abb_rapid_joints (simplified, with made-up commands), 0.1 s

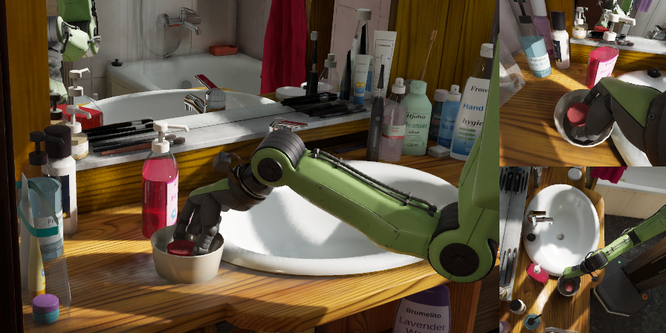R joints 7 9 105 -72 57, 549 -207 876, 27 37 -89, 71 -70 -8, 31, tips 14 15 124, 15 77 125, 6 45 63, -10 43 56. Torso joints 758. Camera 103 865 1477, 29 -88 -37, -94 -33 5
MoveAbsJ [6.7,8.8,105.5,-72.0,57.1], v10, fine, tool0;
g_MoveTo 31.3;
Set_thumb [14.3,14.6,124.3];
Set_index [15.5,77.0,125.4];
Set_middle [6.1,44.7,62.6];
Set_ring [-10.2,42.8,55.7];
Set_torso [758.0];

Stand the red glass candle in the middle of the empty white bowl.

g_MoveTo 33.4;
Set_thumb [14.3,12.8,124.3];
Set_index [15.4,78.5,125.4];
Set_middle [6.1,43.7,67.1];
Set_ring [-10.2,41.8,59.2];
